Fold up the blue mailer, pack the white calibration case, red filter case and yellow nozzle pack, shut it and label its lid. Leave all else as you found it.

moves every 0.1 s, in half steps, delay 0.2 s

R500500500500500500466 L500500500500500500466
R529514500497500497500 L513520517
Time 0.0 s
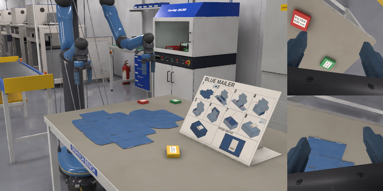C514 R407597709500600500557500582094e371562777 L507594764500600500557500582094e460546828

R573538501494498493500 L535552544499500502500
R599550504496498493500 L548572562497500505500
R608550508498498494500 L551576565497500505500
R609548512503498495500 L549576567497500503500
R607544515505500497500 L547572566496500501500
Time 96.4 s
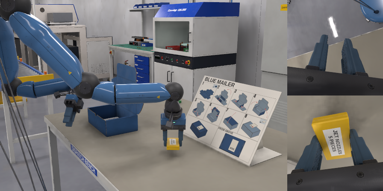C514 R526625541502598520400500508049e446561524 L410619582485570430511571569027e339581615

R415486583495536505500
R410490582495536505500
R409482578497534503500
R408470573498530501500
R409462570498528499500
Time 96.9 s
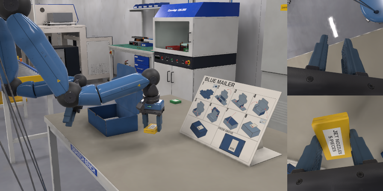C514 R504618562504599514408498539049e428572531 L410619582485570430511571569027e339581615

R414458573499528498500
R418458580501530498500
R431466591501534498500
R445480602501538498500
R459498610503540497500
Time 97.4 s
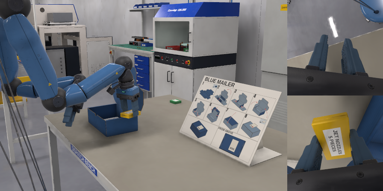C514 R481607583510599511423501564049e413577535 L410619582485570430511571569027e339581615

R469514614505538497500
R476524604507532496500
R483528581507526496500
R490518546504514499500
R498504515502504499500
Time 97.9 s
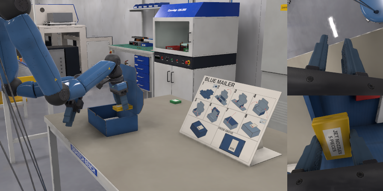C514 R472610612517598509449501586049e412574547 L410619582485570430511571569027e339581615

R500500500
hold
hold
hold
R498538499 L520484544505498480507
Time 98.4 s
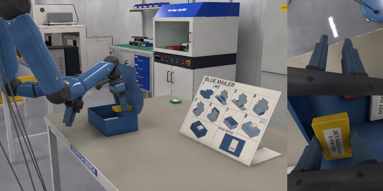C514 R471611616518598510453500588049e412573549 L410619582485570430511571569027e339581615

R495578495500498500500 L539468589509494462500
R495592497 L541464607509490458500
R498588499 L540468609512488460500
R499568498 L536474610512486461500
R500544500500500500512 L533476613513486463500
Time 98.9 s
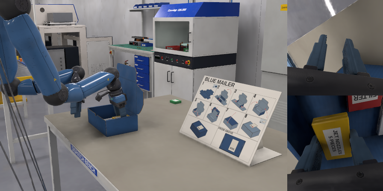C514 R470627615518598510452500588049e410574547 L418613601508575434525562574034e338581615

R500520500 L529478614514488467500
L525478615516490469500
L523480616517492471500
L523480616517496473500
L527478615518502474500
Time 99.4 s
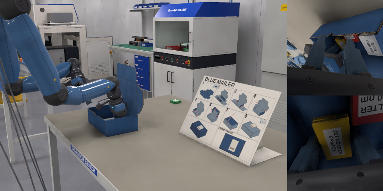C514 R470636615518598510452500588061e410574547 L426606633540574446534543584034e340581617

R500494500 L530476612519508478500
R500460500 L535472609518516481500
R500424500 L540464603516522483500
R500406500 L546456593516530483500
R501404496500496500500 L552452579515534486500
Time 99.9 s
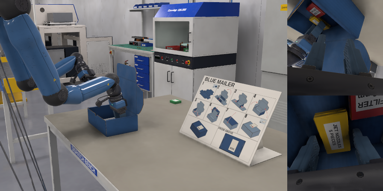C514 R470629615518598510452500588061e410575547 L435599663552572453548521585034e351579630

R514418474505482505500 L556454555513534488500
R529438447510466508473 L554464531510530489500
R538456426516452506500 L534480511505518495500
R540466417519446503500 L513492501
R545464420522444496500
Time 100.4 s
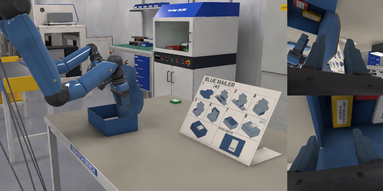C514 R474608608512597519437493577061e412575544 L449588680546571446573505568034e370566652

R550460431525442491500
R552458453527440491500
R553456475528438490500
R551458488530438490500
R545460498535442491500
